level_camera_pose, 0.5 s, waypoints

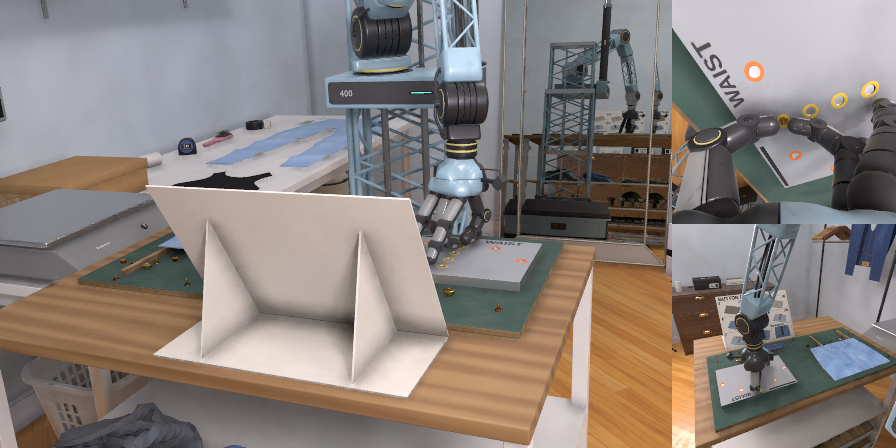R 211 486 1406, -4 100 -4, -75 -6 -65, 9, tips 0 -18 157, 30 115 164, 0 14 160, -30 115 165. Base. Camera 520, -2 29 96, 100 7 0
R553621602496600496425494435009t500500500i500500500m500500500r500500500 B500500500

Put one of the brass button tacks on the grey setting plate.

R553620601496600496425494435013t500498500m500501500r500499501
